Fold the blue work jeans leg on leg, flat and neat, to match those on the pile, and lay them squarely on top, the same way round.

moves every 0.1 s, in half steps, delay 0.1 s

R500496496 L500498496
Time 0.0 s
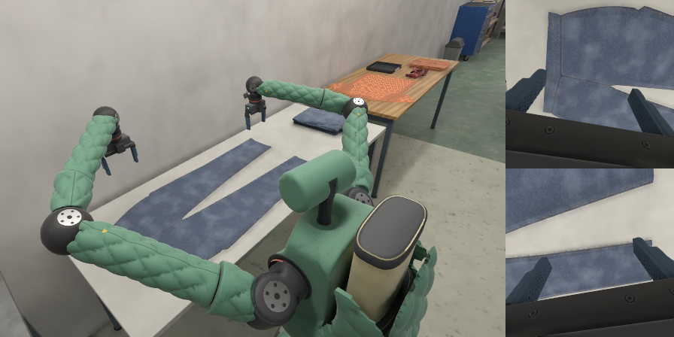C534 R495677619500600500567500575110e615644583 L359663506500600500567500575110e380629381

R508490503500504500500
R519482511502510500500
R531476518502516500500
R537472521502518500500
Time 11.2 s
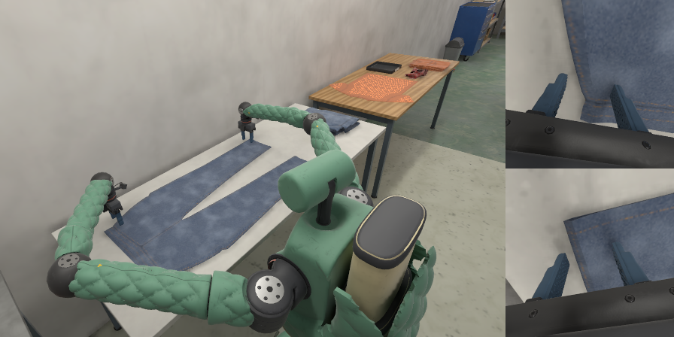C534 R479734681501600500574499433059e570665592 L333734503500600500575500433059e368669380

R500514496 L500518498
R500510496 L500512498500500500497
R502508496
hold
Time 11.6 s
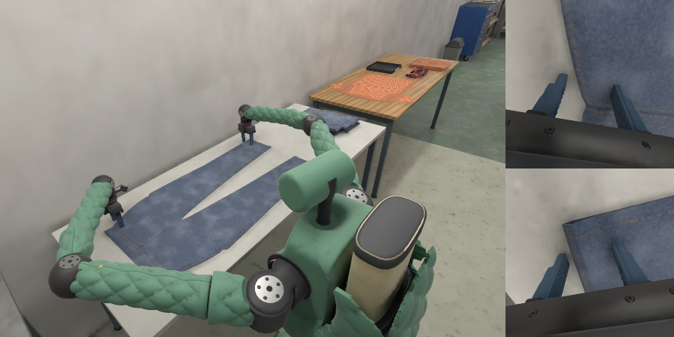C534 R479737681500600500574500433059e570667592 L333737503501600500575499433059e368671381

R500506498 L500506500
R500504498
R500504498502500502497
R500504498502500502497
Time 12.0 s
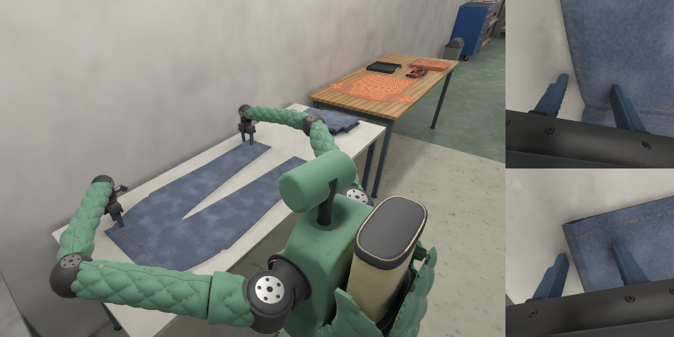C534 R479737681501600499574499433059e569667592 L333737503501600499575499434056e368671381

hold
hold
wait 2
R502504496502500500495 L500504498502500502494
R504504494 L502504496
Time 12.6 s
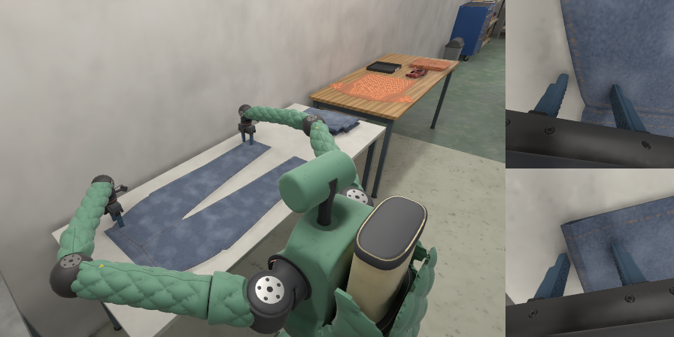C534 R479737681500600500574499433056e569667592 L333737503501600499575499433056e368671382

R505502492502498502493 L504504494502500502488
R507502490 L507502492
R507502492500500500494 L507502492502500502494
R509502491 L507504490
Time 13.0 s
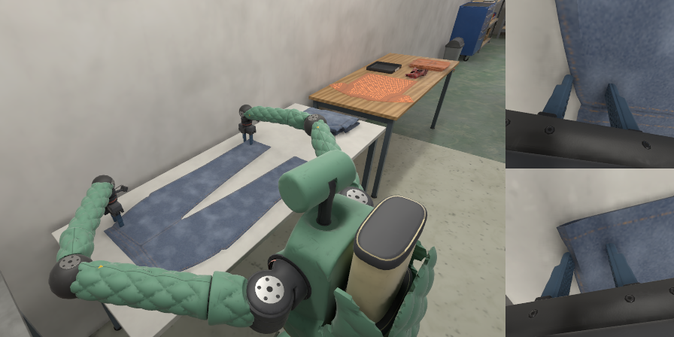C534 R480737680500600500575500434044e572667593 L333737503501600499575499433044e368671380

R507502490500500500494 L507504492500500500494
R507500492 L507502490
R507500492502500500494 L507502492500500502493
R507502490 L507504490
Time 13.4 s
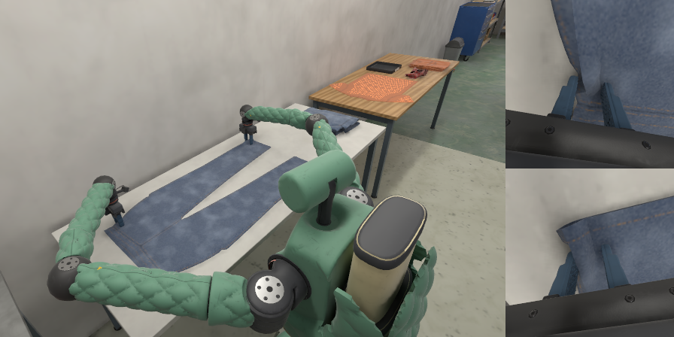C534 R481737679501600499575499434032e573667593 L335737501501600499575499434032e368671379

R507502490500500502493 L507504490502500500494
R507500492 L505504490
R507500492500500500494 L505504492500500500494
R507502492 L507504492
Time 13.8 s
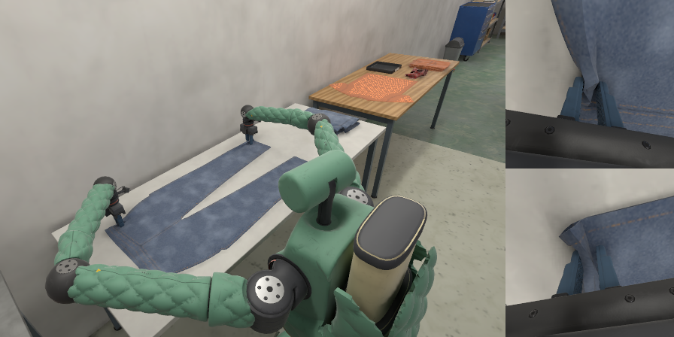C534 R482737678500600500575500434019e576666593 L336737500500600500575500434019e367671377

R507502490500500500495 L507504492500500500495
R507502490 L507504490
R507502492 L505504492500500500495
L502504494500500500495
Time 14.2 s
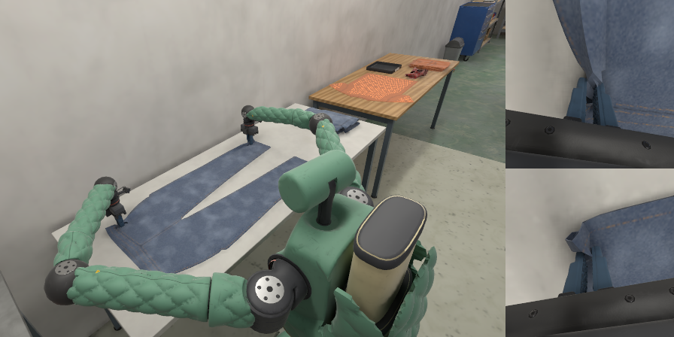C534 R483737677500600500575500434008e578666593 L337737499500600500575500434010e367671376

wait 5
L498504494
R502504496
hold
hold
R502502498
hold
hold
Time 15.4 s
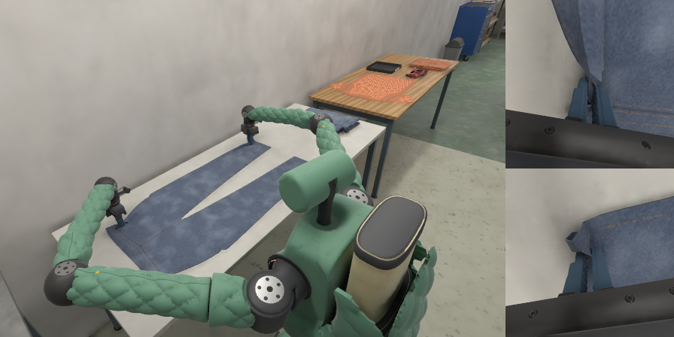C534 R483737677500600500575500434009e579666593 L338737499501600500575500434008e367671375

hold
hold
R502504496
hold
R502502498
hold
hold
hold
hold
hold
hold
hold
hold
hold
R502504496
hold
R502502496
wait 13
R502504498
hold
R502502496
hold
hold
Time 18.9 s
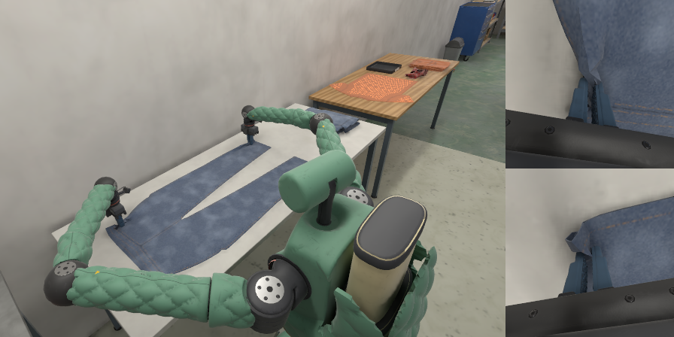C534 R483737677500600500575500434008e579666593 L338737499501600500575500434007e367671375

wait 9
R504492496502500500500 L500494494500500502500
R508482495 L503486492
R511470491502500502500 L505478490
R511462489504500502500 L507470488502500502500
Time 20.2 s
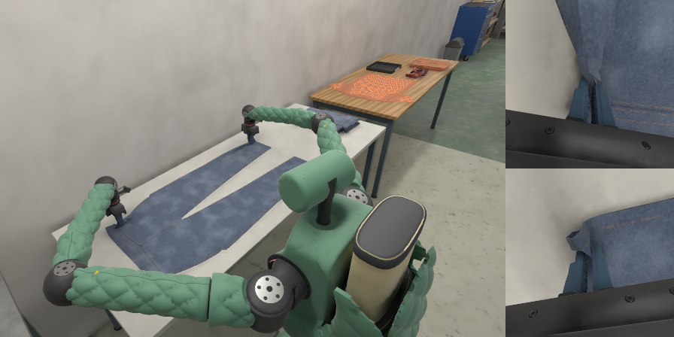C534 R484736676500600500575500434008e580665593 L338736499500600500575500434006e367671375

R511456489504500502500 L509466487
R513456487502500502500 L511466487502500502500
R515458487502500504500 L511466487
R517458485504500504500 L511464485502500502500e502486500
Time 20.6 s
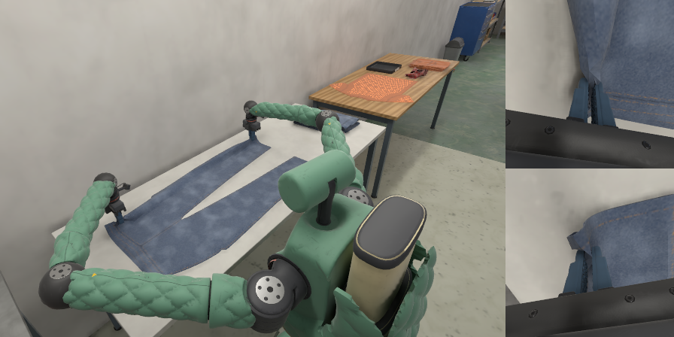C534 R487728674498600502575503434008e586662592 L340729497499600501575502434006e368669372

R521456483 L513462483
R521452481504500502500 L517462481502500502500
R521452479504500504500e518484495 L517460481502500502500
R524452478504500504500 L519460479502500502500
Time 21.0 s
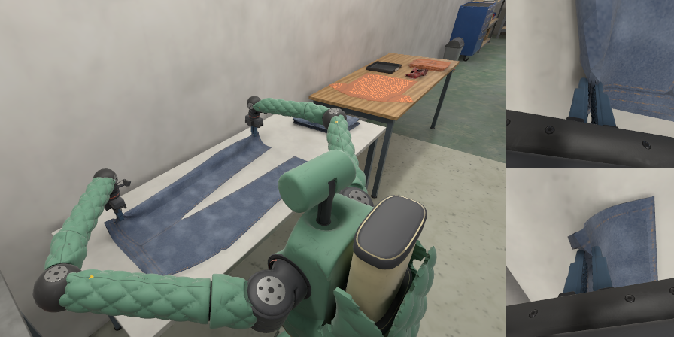C534 R491719671495600505575507434008e594660591 L343722494497600503575504434006e368665367

R526452476504500504500 L520460477502500502500
R528454476 L520464475
R530452474504500504500 L522462477502500502500
R530454472504500504500 L524462476502500504500
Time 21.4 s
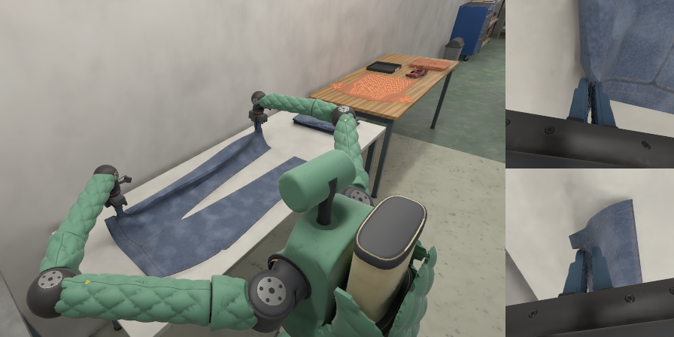C534 R496710666492599507574511434008e604656589 L348714490496600504575506434006e369662362

R532456472504500504500 L526464474
R532458470504502502500 L526464474502500502500e503488488
R534460470504500502500 L526466474502500502500e505484486
R532460468504500504500 L526468472502500502500
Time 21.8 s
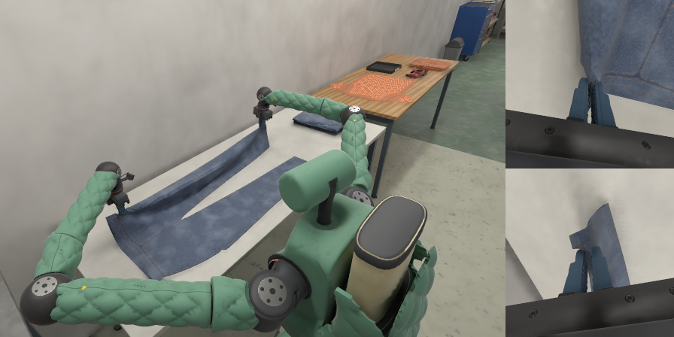C534 R503701661489599511574515434008e615656587 L353707485494600506574508434006e370660356

R534464470504500504500 L526472472
R534466470504500504500 L526472472502500502500
R534468468e531502490 L526474472
R534470468502500502500e529502490 L528476472502500502500
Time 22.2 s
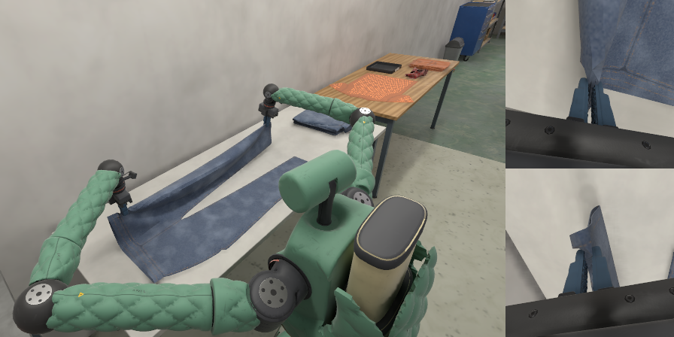C534 R510695655486598513573520435008e625658584 L359702480492599507574511434006e371658350

R532472468504500502500e529504490 L528478472
R532476470504500504500 L526482472500500502500
R530480472 L524484474500500502500
R532484472502500502500 L524486476502500502500
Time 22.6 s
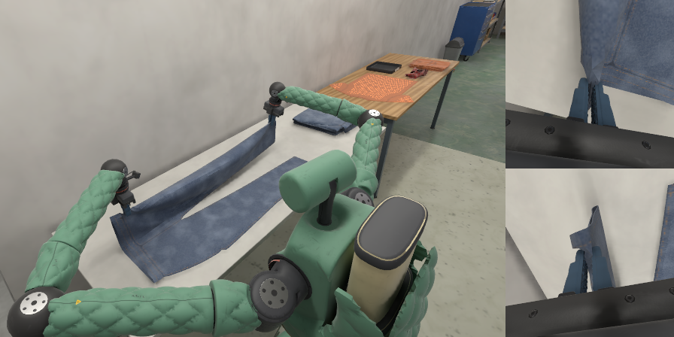C534 R516690648483597515573523435008e634659581 L364698474491599508574512434006e372657344

R528486474502500502500 L524488476
R526488476502500502500 L520490477
R524490478502500502500 L517492479500500502500
R521494481 L515494483
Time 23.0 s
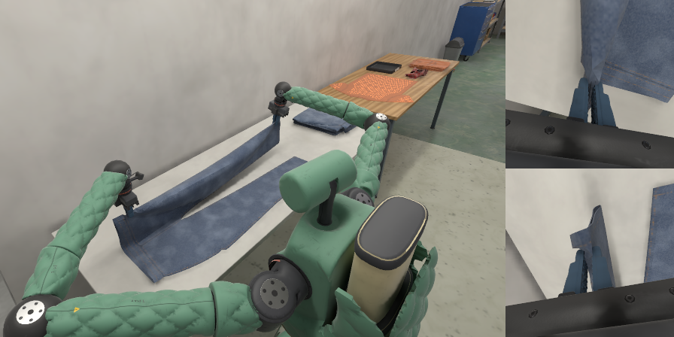C534 R522688643481597517572525436008e642663578 L369697470490599509574513434006e373657340

R513494489502500500500 L511496489
hold
hold
hold
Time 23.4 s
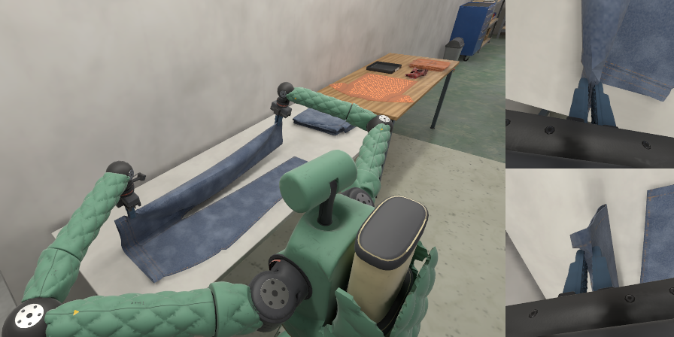C534 R524688642481597518572526436008e645666577 L371696469489599509574514434006e373657338

hold
hold
hold
hold
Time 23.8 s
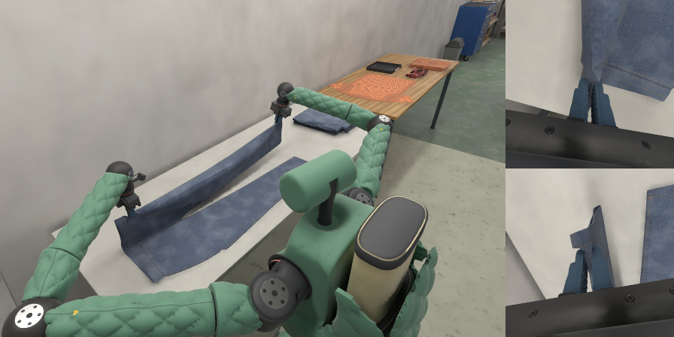C534 R524688642481597518572526436008e645666577 L371696469489599509574514434006e373657338

hold
hold
hold
hold
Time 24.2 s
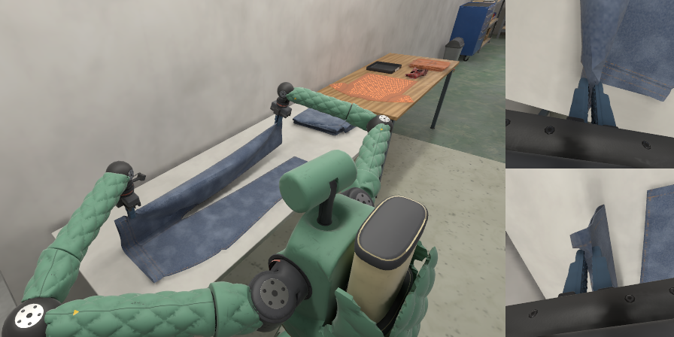C534 R524688642481597518572526436008e645666577 L371696469489599509574514434006e373657338

hold
hold
hold
hold
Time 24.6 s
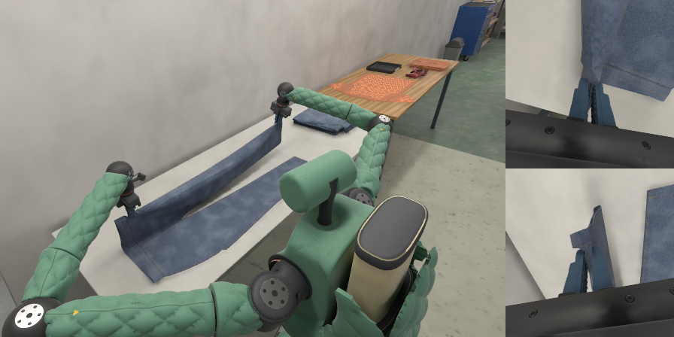C534 R524688642481597518572526436008e645666577 L371696469489599509574514434006e373657338

hold
hold
hold
hold
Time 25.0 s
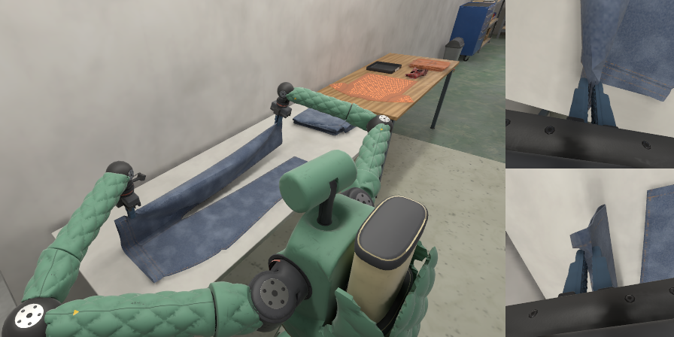C534 R524688642481597518572526436008e645666577 L371696469489599509574514434006e373657338

hold
hold
hold
hold
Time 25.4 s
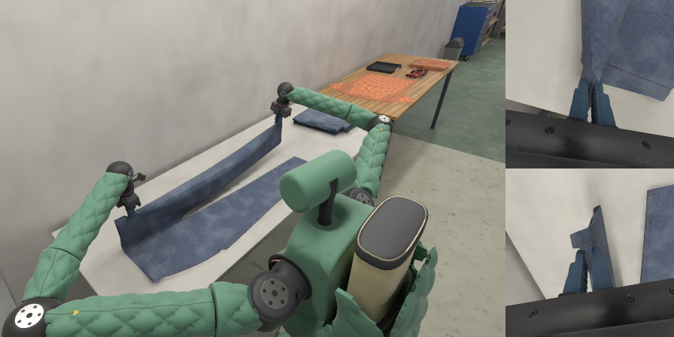C534 R524688642481597518572526436008e645666577 L371696469489599509574514434006e373657338

hold
hold
hold
hold
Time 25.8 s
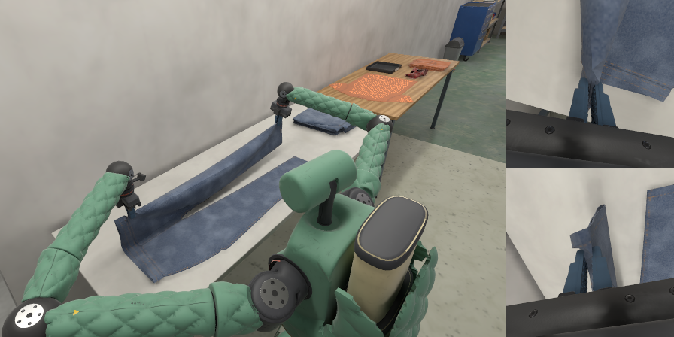C534 R524688642481597518572526436008e645666577 L371696469489599509574514434006e373657338

hold
hold
hold
hold
